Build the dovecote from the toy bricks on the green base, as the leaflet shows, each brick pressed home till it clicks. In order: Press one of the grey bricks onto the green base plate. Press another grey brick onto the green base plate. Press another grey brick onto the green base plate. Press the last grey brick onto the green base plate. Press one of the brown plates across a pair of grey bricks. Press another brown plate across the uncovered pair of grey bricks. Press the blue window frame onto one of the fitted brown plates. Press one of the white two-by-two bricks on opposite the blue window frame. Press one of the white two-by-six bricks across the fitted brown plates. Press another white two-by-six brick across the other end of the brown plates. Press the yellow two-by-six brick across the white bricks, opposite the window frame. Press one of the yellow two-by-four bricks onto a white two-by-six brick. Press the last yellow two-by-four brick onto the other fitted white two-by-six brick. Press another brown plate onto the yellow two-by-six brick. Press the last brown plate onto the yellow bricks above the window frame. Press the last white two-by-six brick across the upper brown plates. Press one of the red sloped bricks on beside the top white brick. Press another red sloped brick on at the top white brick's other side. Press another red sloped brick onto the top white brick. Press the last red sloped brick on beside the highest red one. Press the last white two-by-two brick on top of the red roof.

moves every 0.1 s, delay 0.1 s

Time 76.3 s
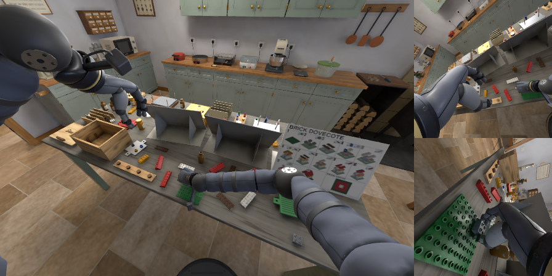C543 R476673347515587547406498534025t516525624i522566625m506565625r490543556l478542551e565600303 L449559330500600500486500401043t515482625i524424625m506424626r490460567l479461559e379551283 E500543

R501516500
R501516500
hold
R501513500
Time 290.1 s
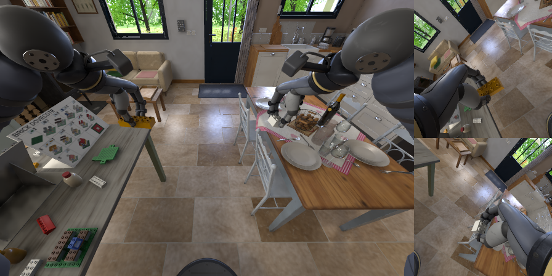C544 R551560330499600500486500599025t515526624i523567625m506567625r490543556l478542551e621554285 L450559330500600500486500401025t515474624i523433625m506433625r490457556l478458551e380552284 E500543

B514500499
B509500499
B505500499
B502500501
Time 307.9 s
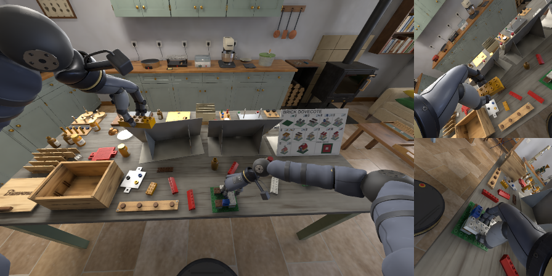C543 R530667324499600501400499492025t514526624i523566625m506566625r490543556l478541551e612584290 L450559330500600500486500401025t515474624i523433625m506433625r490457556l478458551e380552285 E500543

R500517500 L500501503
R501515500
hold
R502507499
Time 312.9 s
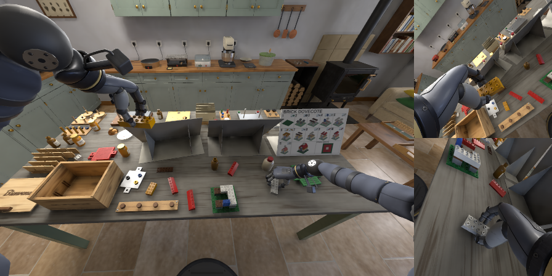C544 R591674341500600500408500539033t515523624i524571625m506570625r490540566l479539559e626582271 L449559330500600500486500401026t515474625i523434625m506434625r490457556l478458551e380552284 E500543

Rt500499500i500496500m500499500
Rt500501499i500501500m500499499
R500498500t501514497i499496499m500493497r500500499l500501499
R499486500t502528492i498490497m500487495r500500497l500501498
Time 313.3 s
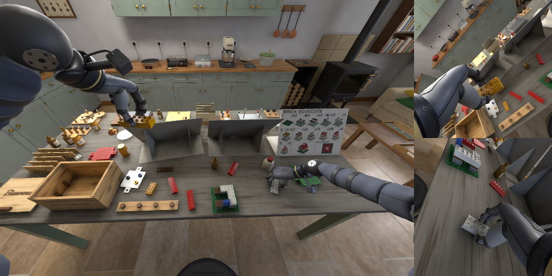C544 R592674341500600500408500539030t515522624i524568625m506568626r490540566l479539559e626582271 L449559330500600500486500401026t515474625i523434625m506434625r490457556l478458551e380552284 E500543

R496472499500498500500t503535487i498483495m499483493l501500497
R486462497500495500500r500500497l501501497
R473459494500493500500i498482495m499482493r500500497e507478498
R460463491500492500500r500500497l500500498
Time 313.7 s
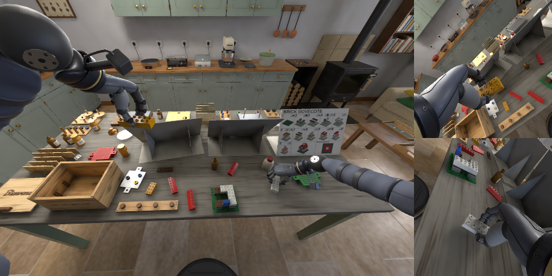C544 R587662340500600500406500535025t516527624i524568625m506567625r490540562l479540556e629574269 L449559330500600500486500401026t515474625i523434625m506434625r490457556l478458551e380552284 E500543

R452469490500491500500r500500497l500500498
R447476489500491500500
R445480489500491501500i498483494r500501497l500501498e493495515
R444485488499491501500e489496521
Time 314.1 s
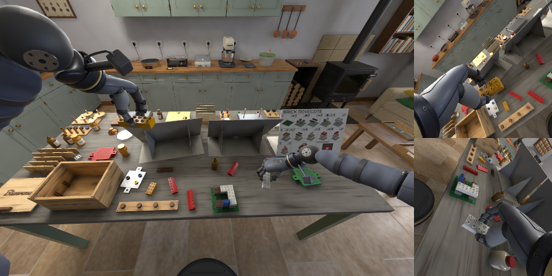C544 R567650336500600501403500523025t516527624i523567625m506567625r491540559l479540554e628571272 L449559330500600500486500401026t515474625i523434625m506434625r490457556l478458551e380552284 E500543

R443489487499491500500
R442492487500491500500r499501499l500501498 Lt502466487i499517494
R442494488500492501500
R442498488500492501500e474503531
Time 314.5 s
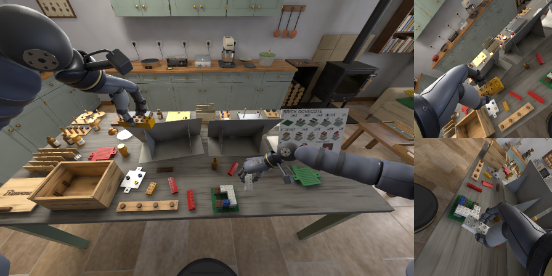C544 R545646331500600500401500511025t516526624i523567625m506567625r490541557l479541552e623571280 L449559330500600500486500401025t515474625i523434625m506434625r490457556l478458551e380552284 E500543

R443502487500491500500t502533487r500501499
R447507488500492500500
R453513490500493501500 L500500500
R469519493500495501500 Lt504466487
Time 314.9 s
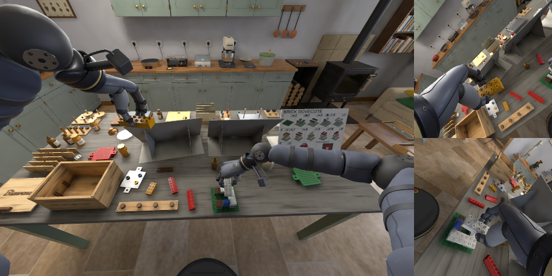C544 R519647325500600500400500498025t515526624i523567625m506567625r490542556l478542551e608575296 L450559330500600500486500401025t514474624i524434624m507434625r490457556l478458551e380552284 E500543

R486521496500497500500
R496514498
hold
R500500500
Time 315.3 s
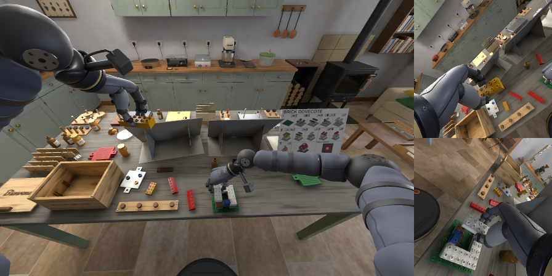C544 R512654324500600500400500493025t515526624i523567625m506567625r490542556l478542551e603578297 L450559330500600500486500401025t514474624i524434624m507434625r490457556l478458551e380552284 E500543

hold
R500501500500499500500e500497501
R502504500499497500500 Lt505465487
R504507499498496501500
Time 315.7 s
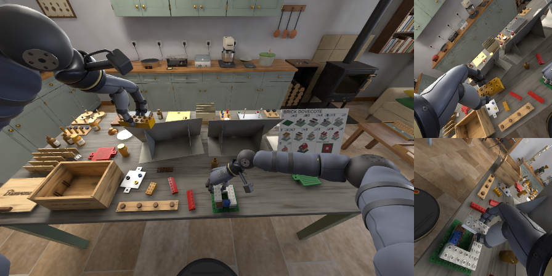C544 R512654324500600500400500493025t515526624i523567625m506567625r490542556l478542551e604578298 L450559330500600500486500401025t514474624i524434624m507434625r490457556l478458551e380552284 E500543

R503511498498497501500
R502514499499499500500
R501515500
R501516500
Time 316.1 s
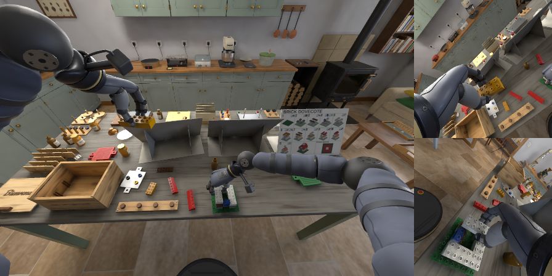C544 R513659324499600497401499489025t515526624i523567625m506567625r490542556l478542551e602581297 L450559330500600500486500401025t515474625i524434624m507434625r490457556l478458551e380552284 E500543

R501514500
R502512500
R501509500
R500506500
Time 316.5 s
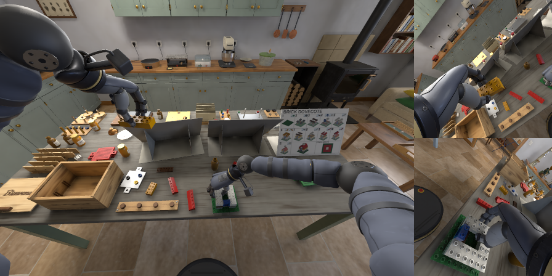C544 R514665324500600497401499489025t515526624i523567625m506567625r490542556l478542551e601585296 L450559330500600500486500401025t515474625i524434624m507434625r490457556l478458551e380552284 E500543

R500503500
hold
hold
R500505500
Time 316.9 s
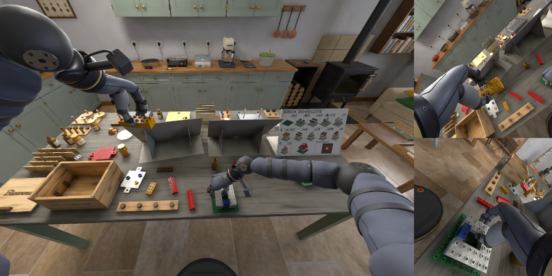C544 R514666324499600497401499489025t515526624i523567625m506566625r490542556l478542551e601586297 L450559330500600500486500401025t515474625i524434624m507434625r490457556l478458551e380552285 E500543

R500508500
R500511500
R500514500
R501516500e496504501 L499501502
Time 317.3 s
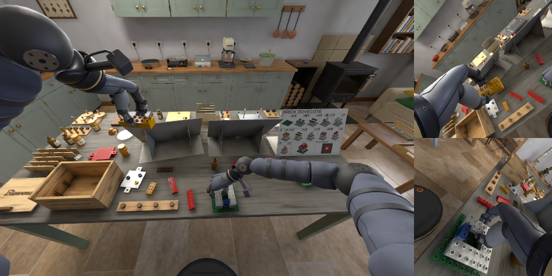C543 R514667325499600498401499489025t515526624i523566625m506566625r490542556l478542551e601586297 L450559330500600500486500401025t515474625i524434625m507434625r490457556l478458551e380552285 E500543

R501516500t504535486i499485495r500501500e496505500
Lt505465486
hold
R502507499
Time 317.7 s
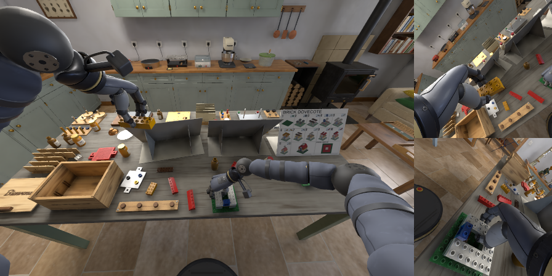C543 R514669325499600498401499489025t516525624i524565624m506565624r490543556l478542551e600587297 L449560330500600500486500401025t515474625i524434625m507434625r490457556l478458551e380552285 E500543

R502503499
R501500499
R502498499
R502497499 L501499500
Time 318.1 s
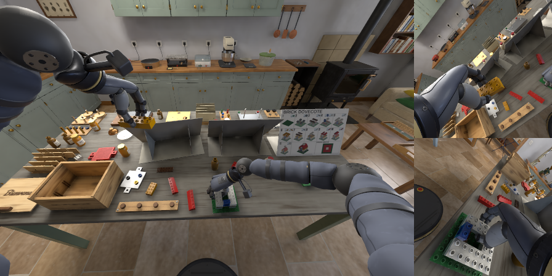C544 R514668324499600497401499489025t516525624i524566624m506565625r490543556l478542551e600587296 L449560330500600500486500401025t516474625i524434625m507434625r490457556l478458551e380552284 E500543

hold
hold
hold
Rt502527491i498489497m500488495
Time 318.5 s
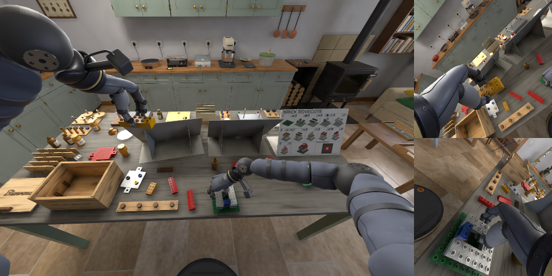C544 R514668324499600497401499489025t516525624i524566624m506565625r490543556l478542551e601586296 L450559330500600500486500401025t516474625i524434625m507434625r490457556l478458551e380552284 E500543

R499498500t501509498i499496499m500496499
R500498500t500499500i500501500m500501500
Rt500498500i501502500m500502500
R500499500t500498500i500503500m500503500
